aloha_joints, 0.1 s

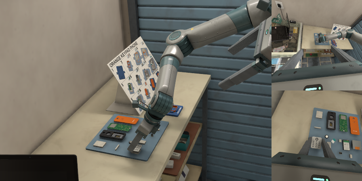R joints 65 34 -95 88 37 -79 -73, 708 -284 891, 40 -34 -85, -65 -76 0, 45. L joints 69 43 -32 134 -91 87 50, 515 111 1360, 38 -65 -66, -61 -71 35, 128. Torso joints 876. Base. Camera 996 878 1757, -24 -86 -46, -95 30 -8
[1.204, 0.759, -0.550, 2.331, -1.594, 1.526, 0.868, 1.00, 1.136, 0.585, -1.652, 1.532, 0.640, -1.376, -1.266, 0.35, 0.876, 0.000, 0.000, 0.000]

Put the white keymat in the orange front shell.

[1.205, 0.759, -0.550, 2.332, -1.594, 1.527, 0.869, 1.00, 1.171, 0.656, -1.638, 1.656, 0.665, -1.439, -1.263, 0.31, 0.876, 0.000, 0.000, 0.000]
